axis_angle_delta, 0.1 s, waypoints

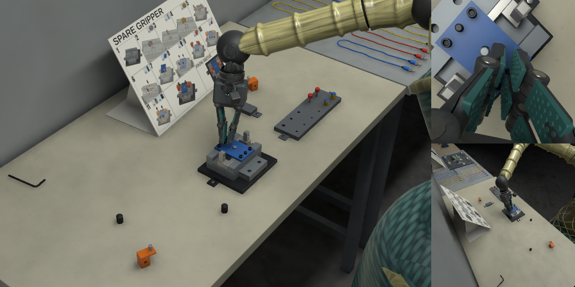R 766 -309 86, -14 26 -96, 87 50 1, 8. Base. Camera -110 747 1164, 51 -59 -63, -75 -66 0

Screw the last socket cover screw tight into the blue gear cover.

position: 1.0 0.2 -0.2; rotation: 0.00 0.01 -1.00 36.1; gripper: 0.0
base: 0.0 0.0 0.0
